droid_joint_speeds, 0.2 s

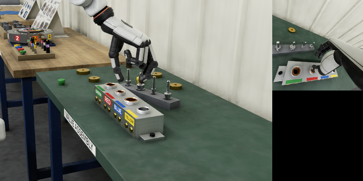R joints 54 2 108 -1 38 -23, 436 -450 964, 2 -2 -100, 69 -73 2, 45, tips 21 33 177, 34 100 178, 9 99 178, -14 57 92, -30 55 82. Torso joints 378. Base. Camera -371 -1202 1275, 71 64 -31, 68 -73 3

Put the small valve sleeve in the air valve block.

[-0.52, -0.06, 0.03, -0.60, -0.01, 0.92, 0.67, 0.000, 0.000, 0.000, 0.000, 0.000, 0.000, 0.000, 0.000, 0.000, 0.000, 0.000, 0.000, -0.001, 0.001, 0.005, 0.000, 0.000, 0.000, 0.00]
